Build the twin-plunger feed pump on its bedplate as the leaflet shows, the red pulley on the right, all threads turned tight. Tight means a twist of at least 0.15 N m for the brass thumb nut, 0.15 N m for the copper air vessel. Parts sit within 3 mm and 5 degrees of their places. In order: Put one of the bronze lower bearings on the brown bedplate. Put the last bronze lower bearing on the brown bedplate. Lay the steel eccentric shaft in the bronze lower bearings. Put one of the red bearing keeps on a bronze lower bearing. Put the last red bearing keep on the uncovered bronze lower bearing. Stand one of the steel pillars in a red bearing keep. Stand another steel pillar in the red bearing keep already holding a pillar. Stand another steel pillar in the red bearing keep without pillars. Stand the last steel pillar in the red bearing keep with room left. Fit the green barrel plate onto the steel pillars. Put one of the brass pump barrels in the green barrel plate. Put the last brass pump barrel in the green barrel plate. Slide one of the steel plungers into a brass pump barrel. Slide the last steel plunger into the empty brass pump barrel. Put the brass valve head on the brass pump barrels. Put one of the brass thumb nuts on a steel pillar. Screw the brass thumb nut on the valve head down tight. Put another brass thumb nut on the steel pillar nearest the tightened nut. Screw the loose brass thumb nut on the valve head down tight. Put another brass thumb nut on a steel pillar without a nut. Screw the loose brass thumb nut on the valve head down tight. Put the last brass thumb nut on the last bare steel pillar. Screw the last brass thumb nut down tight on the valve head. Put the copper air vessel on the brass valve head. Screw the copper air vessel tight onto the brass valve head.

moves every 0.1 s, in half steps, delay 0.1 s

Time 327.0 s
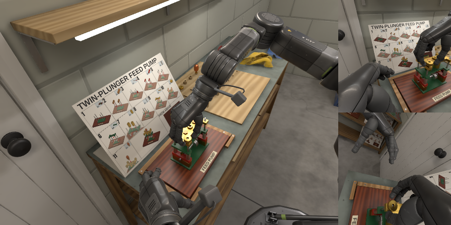C541 R506612344500600501415501447027t515526624i524568625m506568625r490540566l478539560e576563417 L494615307529579554573518434096t515512623i521394624m504394625r487393622l472396602e539598200

R501498501499400499500e463608490
R503502503500394500500e449602467
R503500503500384500500
R504500501500380500500
R504498498500412500500
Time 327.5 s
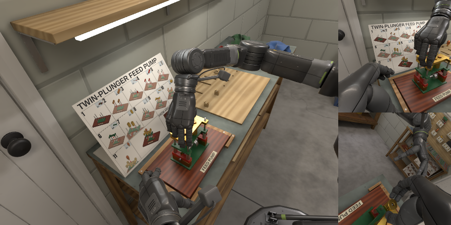C541 R506612345500600500495500400027t515526624i524568625m506568625r490540566l478539560e565584410 L494615307529579554573518434096t515512623i521394624m504394625r487393622l472396602e539598200

R504498498500454500500
R503498500500488500500
R503498503
hold
Rt500504500i500497500m500495500
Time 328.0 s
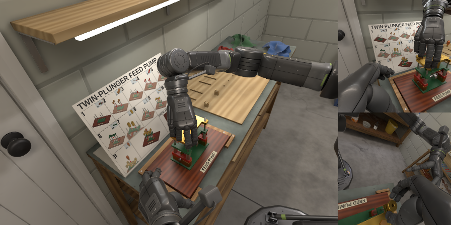C541 R506612344500600500516500401027t515526624i524568625m506568625r490540566l478539560e562584405 L494615307529579554573518434096t515512623i521394624m504394625r487393622l472396602e539598200

R501498501t500505500
Ri500496501
Rt500501499i500501500
R503498503500518500500t500506498i500499499m500497498r500500499l501500499
R501498501500560500500t501512496i499496498m500494497r500500497l501500497e532492545
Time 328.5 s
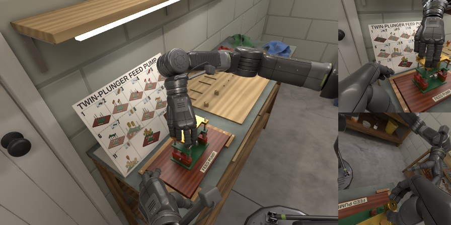C541 R506612344500600500515500401020t515528624i524565625m506564626r490540566l478539560e562584405 L494615307529579554573518434096t515512623i521394624m504394625r487393622l472396602e539598200

R501498501500600500500t501509498i499497499m500496498
R504496501499614501500r500500497l501500497
R503496500499612501500t501510498i500497500m499496499r500500497l501500497
R503496500499610501500t501511497i500496499m499495498r500500497
R501496499500606500500t501513497i499495499m499493498r500500497l500500498e517446508
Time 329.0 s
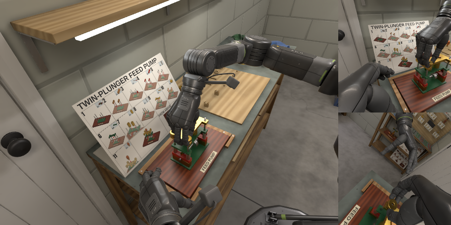C541 R506612345500600501433501426017t515531624i524564625m506563625r490540561l479539555e573578419 L494615307529579554573518434096t515512623i521394624m504394625r487393622l472396602e539598200

R501496499500606500500t502514495i499494498m500493497r500500497l500500498e501458493
R501496499500608500500l500500498e481474474
R501498499499612501500t502515495i499493498m500492497r500501498l500501498
R500496500499620501500
R500496500500626500500t502516496r500501499e450452419
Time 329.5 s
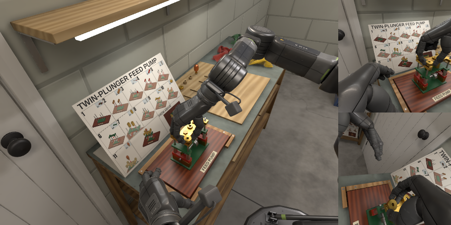C541 R506612345500600500400500497016t515531623i523563624m506562625r490540558l479540552e571572415 L494615307529579554573518434096t515512623i521394624m504394625r487393622l472396602e539598200

R500496500500628500500e448450403
R500498500501628499500i499495499m500493498r499501499l500501499e453448394
R500498500501628499500e464438383 Le501500499
R501498501501628499500t503514496i500496499m500495498r499501499e476424372
R501498501501628499500t503512497i500497499m500495498r500501499l500501500e485432369
